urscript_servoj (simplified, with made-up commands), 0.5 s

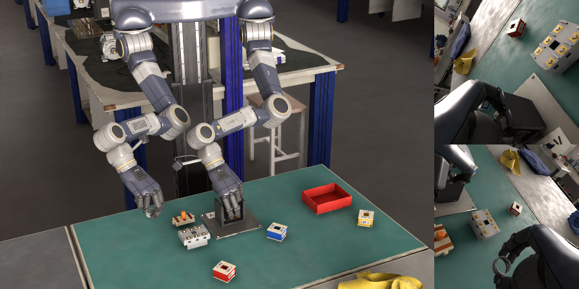R joints -17 49 60 75 -5 -93 -76, 577 -245 100, 0 0 -100, 77 64 0, 22, tips 16 28 124, 24 67 126, 6 65 124, -10 43 56, -22 41 51. L joints -6 50 -66 63 4 -89 66, 547 -6 43, -5 26 -97, -98 -17 0, 36, tips 15 -19 124, 24 -70 125, 7 -70 125, -10 -41 57, -22 -41 52. Torso joints 621. Base. Camera 1966 -331 975, -88 18 -44, 22 98 -3
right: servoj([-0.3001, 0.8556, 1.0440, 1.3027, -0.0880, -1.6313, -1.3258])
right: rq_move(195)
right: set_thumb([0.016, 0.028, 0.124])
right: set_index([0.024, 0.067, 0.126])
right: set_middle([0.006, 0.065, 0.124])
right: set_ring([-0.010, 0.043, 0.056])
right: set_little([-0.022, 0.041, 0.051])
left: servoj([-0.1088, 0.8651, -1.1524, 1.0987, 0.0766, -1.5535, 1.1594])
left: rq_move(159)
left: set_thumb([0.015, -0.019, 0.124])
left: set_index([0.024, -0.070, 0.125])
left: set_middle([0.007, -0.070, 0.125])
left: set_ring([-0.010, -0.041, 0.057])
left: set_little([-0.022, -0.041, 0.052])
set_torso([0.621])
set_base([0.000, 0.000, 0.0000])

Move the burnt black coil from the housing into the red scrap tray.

right: servoj([-0.3009, 0.8541, 1.0450, 1.3063, -0.0865, -1.6330, -1.3269])
right: rq_move(236)
right: set_thumb([0.018, 0.041, 0.121])
right: set_index([0.022, 0.057, 0.123])
right: set_middle([0.006, 0.061, 0.123])
right: set_little([-0.021, 0.041, 0.052])
left: servoj([-0.0991, 0.9116, -1.1166, 1.1845, 0.0977, -1.6548, 1.1111])
left: rq_move(199)
left: set_thumb([0.018, -0.050, 0.115])
left: set_index([0.022, -0.053, 0.120])
left: set_middle([0.006, -0.055, 0.119])
left: set_ring([-0.010, -0.042, 0.056])
left: set_little([-0.022, -0.042, 0.051])
set_base([0.000, 0.000, -0.0001])
